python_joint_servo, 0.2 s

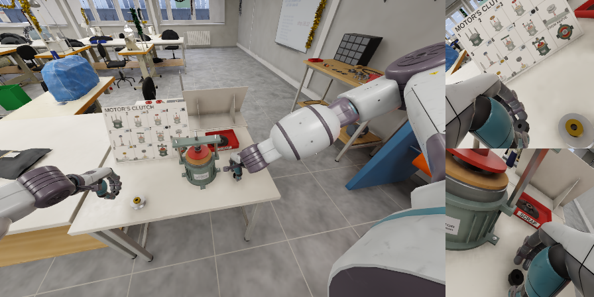R joints -46 118 37 128 28 -62 110, 591 -318 32, -1 0 -100, 95 -31 -1, 39, tips 21 28 153, 34 88 155, 9 88 155. L joints 103 57 -95 111 47 -50 52, 728 205 69, 0 0 -100, -95 30 -1, 19, tips 22 -38 153, 33 -77 155, 9 -77 155. Torso joints 432. Camera 211 -39 631, 65 -35 -68, -47 -88 0
right.servo_j([-0.807, 2.058, 0.653, 2.240, 0.480, -1.073, 1.919])
right.gripper.move(0.039)
right.move_thumb(0.021, 0.028, 0.153)
right.move_index(0.034, 0.088, 0.155)
right.move_middle(0.009, 0.088, 0.155)
left.servo_j([1.802, 0.998, -1.658, 1.935, 0.825, -0.868, 0.900])
left.gripper.move(0.019)
left.move_thumb(0.022, -0.038, 0.153)
left.move_index(0.033, -0.077, 0.155)
left.move_middle(0.009, -0.077, 0.155)
torso.move(0.432)

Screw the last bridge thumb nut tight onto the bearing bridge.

right.servo_j([-0.827, 2.065, 0.653, 2.229, 0.460, -1.067, 1.934])
right.gripper.move(0.022)
right.move_thumb(0.021, 0.037, 0.153)
right.move_index(0.034, 0.077, 0.155)
right.move_middle(0.009, 0.077, 0.155)
left.servo_j([1.852, 0.978, -1.626, 1.967, 0.880, -0.946, 0.900])
left.gripper.move(0.004)
left.move_thumb(0.024, -0.059, 0.146)
left.move_index(0.032, -0.066, 0.151)
left.move_middle(0.009, -0.066, 0.150)
